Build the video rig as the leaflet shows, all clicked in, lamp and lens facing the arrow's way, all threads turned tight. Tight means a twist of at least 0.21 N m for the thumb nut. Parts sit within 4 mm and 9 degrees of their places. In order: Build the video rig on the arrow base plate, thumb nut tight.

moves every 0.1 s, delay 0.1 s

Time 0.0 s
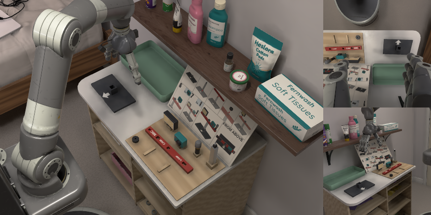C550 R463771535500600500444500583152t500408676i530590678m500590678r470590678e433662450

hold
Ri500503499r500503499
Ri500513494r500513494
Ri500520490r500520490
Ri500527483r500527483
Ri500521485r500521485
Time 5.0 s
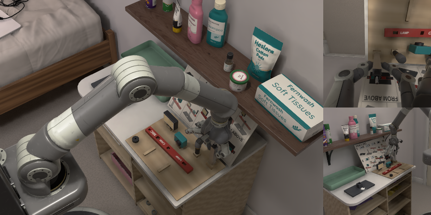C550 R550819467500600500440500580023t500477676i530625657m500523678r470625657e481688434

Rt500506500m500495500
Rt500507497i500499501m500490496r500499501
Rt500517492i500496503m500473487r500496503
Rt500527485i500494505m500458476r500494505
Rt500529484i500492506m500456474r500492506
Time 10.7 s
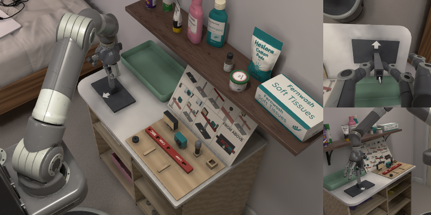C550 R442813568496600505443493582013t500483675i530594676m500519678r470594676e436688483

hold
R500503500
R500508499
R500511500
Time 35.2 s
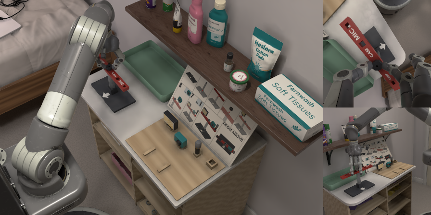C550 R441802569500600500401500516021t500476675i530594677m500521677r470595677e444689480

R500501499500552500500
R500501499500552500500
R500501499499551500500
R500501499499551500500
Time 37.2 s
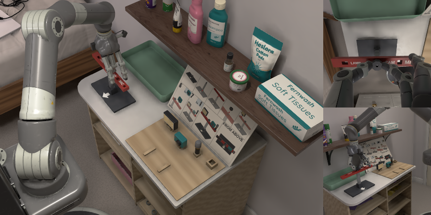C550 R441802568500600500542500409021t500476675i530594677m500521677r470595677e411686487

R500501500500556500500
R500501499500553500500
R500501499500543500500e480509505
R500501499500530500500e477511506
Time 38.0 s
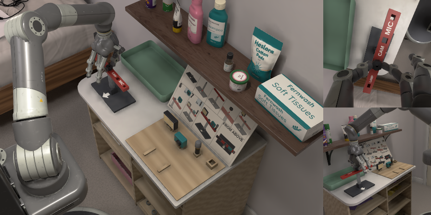C550 R441802569499600500435500424021t500476675i530594677m500521677r470595677e396692490

Rt500520492m500469486
Rt500506498m500490497e496503501
Rt500499500m500501500
Rt500498500m500502500e494504502
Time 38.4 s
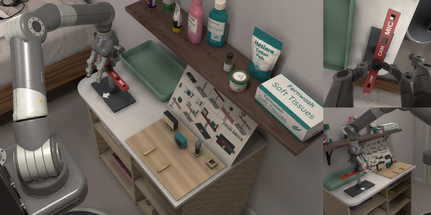C550 R441802569500600500435500424023t500475675i530594677m500522677r470595677e396692491

R501501500500496500500t500497500m500503500
R500500500500486499500t500497500m500503500
R500499499500474500500t500497500m500503500
R500497499500461500500t500499500i500506497m500503500r500505497
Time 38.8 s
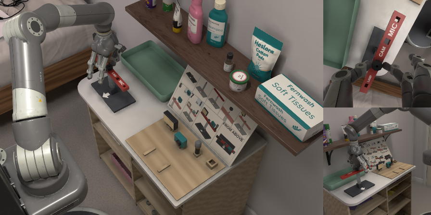C550 R441802569500600500447500415030t500472675i530594677m500525677r470595677e395693491

R501497500500451500500t500499500i500513493r500512493
R500498500500447500500t500499500i500517491m500502500r500516491
R500499500500447500500t500498501i500518489m500502501r500519488
R500499500500447500500i500515489r500516489
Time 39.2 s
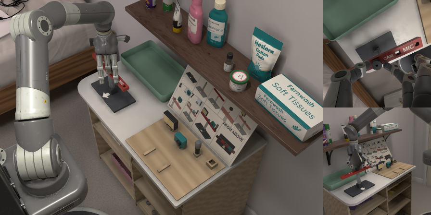C550 R441801568500600500519500402034t500470675i530609669m500528677r470608669e402689489

R500499500500447501500i500510492r500511492
R501500500500447501500t500499500i500507494r500507494
R501500500500448500500i500505496r500504497
R500499500500448500500r500503498
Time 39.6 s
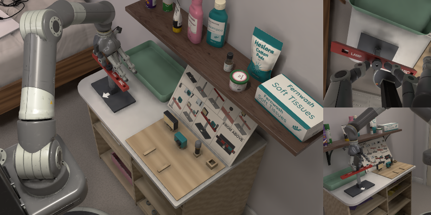C550 R441801568500600500585500448037t500469676i530622659m500529678r470622659e410686487

R500499500500447500500
R500500500500447500500
R500500499500447501500
R500499500500447501500r500501499
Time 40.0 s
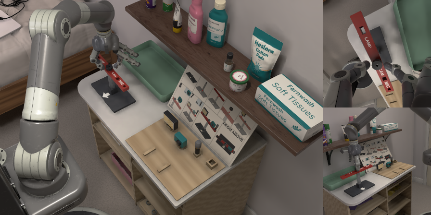C550 R441801569501600500598499518038t500468676i530625657m500529678r470624658e417685485

R501499500500448500500
R500500500500448500500
R500500500500447500500
R500499500500447500500
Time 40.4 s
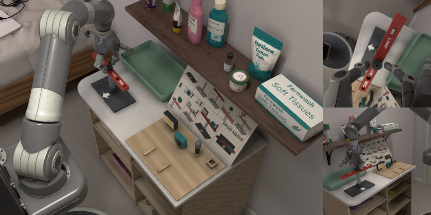C550 R441801569500600500545500589038t500468676i530625657m500529678r470623658e425684483

R500499500500447500500r500502498
R500500500500447500500
R500500499500448500500
R500500499499448500500
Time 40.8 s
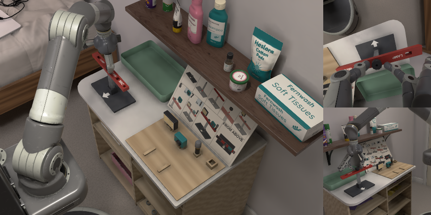C550 R441801569500600500464500593038t500468676i530625657m500529678r470623659e431685482

R500500499499448500500
R500500500500448500500
R500500500500449500500
R500500500500450500500
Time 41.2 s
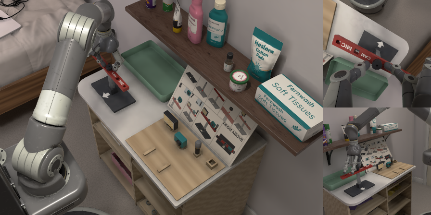C550 R441801569500600500407500538038t500468676i530625657m500529678r470623659e438686481

R500500500500450500500
R500500499500450500500
R500500499500450500500
R500500500500450500500
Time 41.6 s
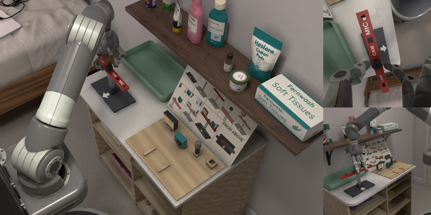C550 R441801568500600500408500461038t500468676i530625657m500529678r470623659e443688480

R500502499500450500500e524512497
R500502499500457500500e526514497
R502502500500468500500
R500501501500481500500
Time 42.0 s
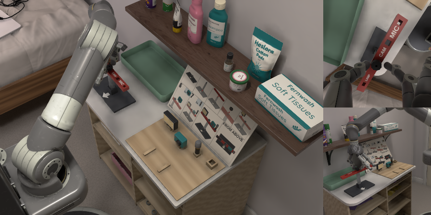C550 R441801568500600500449500414038t500468676i530625657m500529678r470623659e452692478

R499500500500493500500
hold
hold
Rt500502500m500498500r500502498
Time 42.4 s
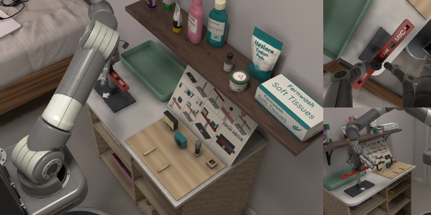C550 R441801568500600500465500406038t500468676i530625657m500529678r470623659e453693478

R500500500500501500500t500505500m500495500
R500500500m500495500
R500500500500501500500t500505500m500495500
Rt500501500m500499500
R500500500500503500500t500506498i500498501m500490497r500501499
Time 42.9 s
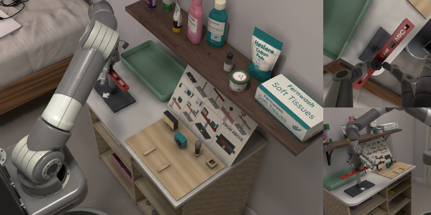C550 R441801568500600500464500407029t500472676i530625657m500524678r470622659e453693478

R499500500500512500500t500514495i500495504m500479492r500498502
R499500500500523500500t500520492i500493506m500471487r500494505
R500500500500536500500t500519493i500492506m500473488r500492506
R499499500500546500500i500492506r500492506e484491502
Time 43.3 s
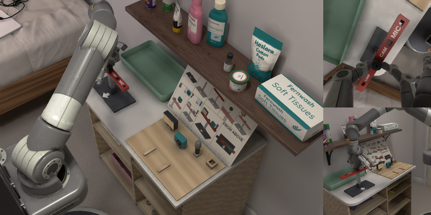C550 R441802568500600500447500415024t500474675i530620661m500521677r470619662e452693479

R500499500500550500500i500492506r500494504
R499499500500551500500i500492505m500474489r500498501
R500499500500551500500i500492505
R500499500500550500500i500492505r500503498
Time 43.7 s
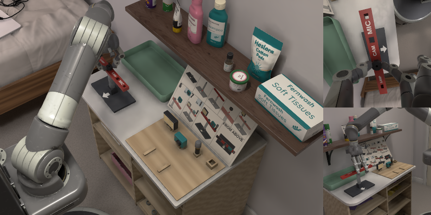C550 R441802568500600500403500474023t500475675i530610668m500521677r470606672e446690480

R500499500500550500500i500492505
R500499500500550500500
R500499500500551500500r500503498
R500499500500552499500
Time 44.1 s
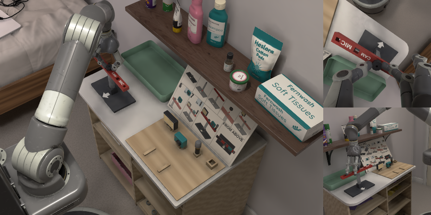C550 R441802569500600500413500550023t500475675i530600674m500521677r470605672e440688481

R500499500500553499500
R500499500500553500500t500517494
R501499499500553500500
R501499499500553500500
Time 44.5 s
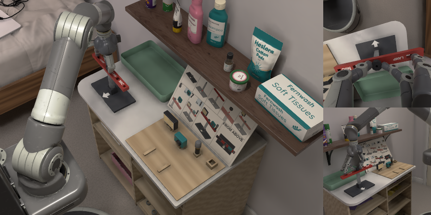C550 R441802569500600500468500595023t500475675i530599675m500521677r470605672e434686482

R500499499500553500500
R500499499500553500500
R500499499500553500500
R500499499500553500500
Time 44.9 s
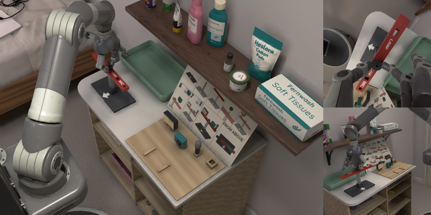C550 R441802569500600500557500582023t500475675i530599675m500521677r470605672e428685483

R500499499500553500500
R500499499500553500500
R500499499500553500500
R500499499500553500500m500475490
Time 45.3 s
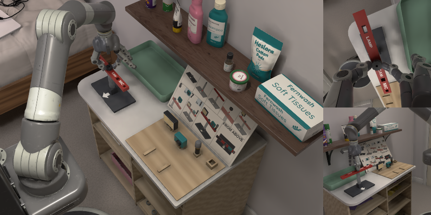C550 R441802569500600500599500514023t500475675i530599675m500521677r470605672e421685485

R500500499500553500500
R500500499500553500500
R500499499500552500500
R499499499500552500500
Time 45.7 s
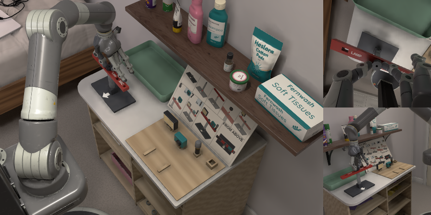C550 R441802568499600500577501436023t500475675i530599675m500521677r470605672e414685486

R499500499500553499500
R499500499500553500500
R499499499500553500500
R499500499499553500500
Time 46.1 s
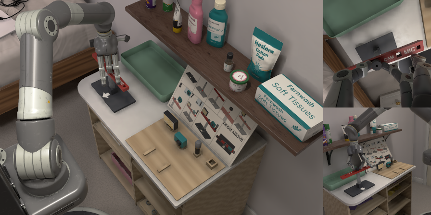C550 R441802568500600500506500400023t500475675i530599675m500521677r470605672e406687488

R499500499500546500500
R500500499500534500500t500516494m500477490e479510505
R500499499500521500500
hold
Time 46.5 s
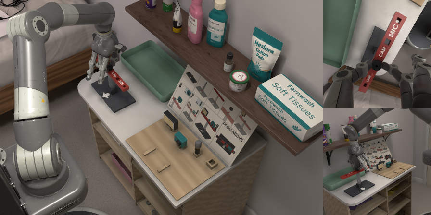C550 R441802568499600500441500419023t500474675i530599675m500521677r470605672e397691490

hold
hold
Rt500512496m500483494r500502499e495504502
Rt500503499m500495499r500501500
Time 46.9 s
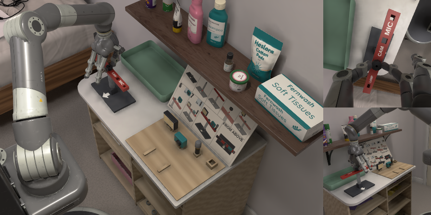C550 R441802568500600500435500424023t500474675i530599675m500521677r470605672e396692490

Rt500499500m500501500e494504501
R500500500500497500500t500498500m500502500
R500499500500487500500t500497500m500503500
R500498500500476500500t500497500m500504500
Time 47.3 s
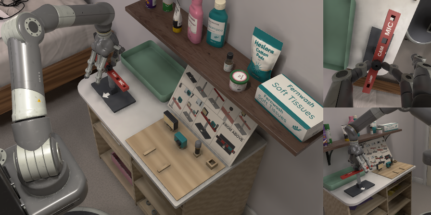C550 R441802568500600500436500423027t500472676i530599675m500523678r470605672e393694491

R501498499500463499500t500497500i500502499m500504500r500502499
R501498500500452500500t500499500i500513492m500504500r500508494
R501498500500448500500t500499500i500519488r500510493
R501499500500447500500i500518487m500502500r500515489
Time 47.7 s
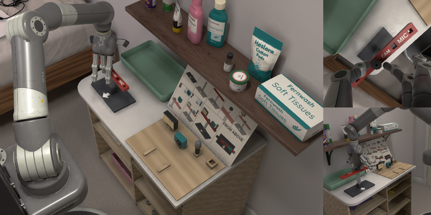C550 R441801568500600500486500401035t500469676i530603673m500527678r470607671e399690489

R500499499500447500500i500511491r500511491
R500499500500447500500i500507494r500509493
R500500500500447501500i500505496r500505495
R500500500500447501500
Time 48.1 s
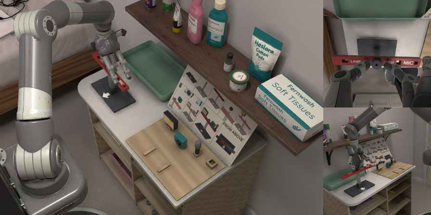C550 R441801568501600500564500423037t500469676i530621660m500529678r470621660e407687487

R501499500500447500500i500501499r500502498
R500499500500448500500
R500500500500448500500
R500500501500447500500i500501499
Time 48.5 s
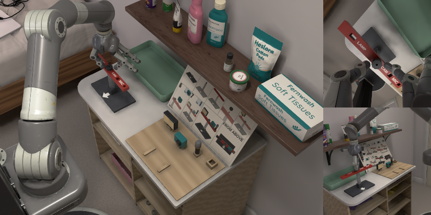C550 R441801568500600500599500485037t500469676i530624658m500529678r470624657e415685485

R500500500500447501500
R500500500500447501500
R500500500500448500500
R500499500500448500500
